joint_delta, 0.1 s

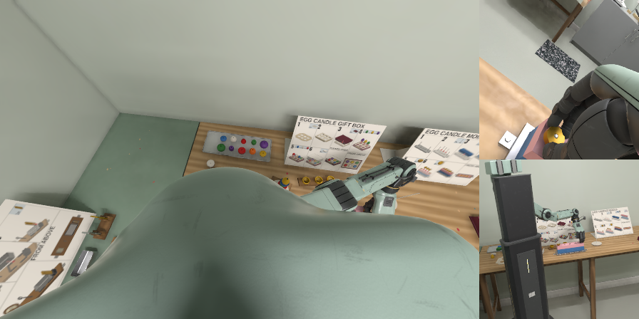R joints 81 47 40 -33 -104 115, 59 -628 901, 0 1 -100, -94 34 0, 17, tips 20 38 148, 31 76 149, 8 73 149, -13 52 68. Torso joints 725. Base. Camera 91 -15 1684, 43 -10 -90, -23 -97 0

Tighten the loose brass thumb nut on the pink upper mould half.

R499484530490505470486t500503499i500499500m500499499r500500500 B500500500
